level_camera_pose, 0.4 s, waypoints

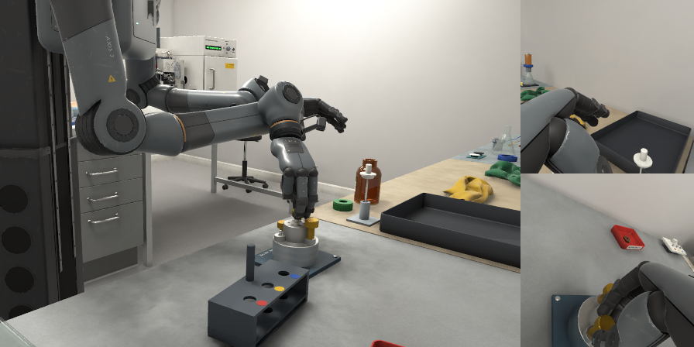R 85 242 814, 0 100 0, 22 0 -98, 16, tips 17 31 123, 25 63 124, 6 64 124, -14 43 57. L 164 122 1130, 45 64 -63, -89 32 -32, 96, tips 17 13 122, 29 -106 123, 6 -107 125, -18 -107 121. Base. Camera 337, 1 21 98, 100 -4 0
R521561453500600500522500402016t500500500i500500500m500500500r500500500 L541531532545564437411532468096t500500500i500500500m500500500r500500500 B500500500

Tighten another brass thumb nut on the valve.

R521560453500600500567500426021t500497500i500503500m500502500r500501499 L541530532
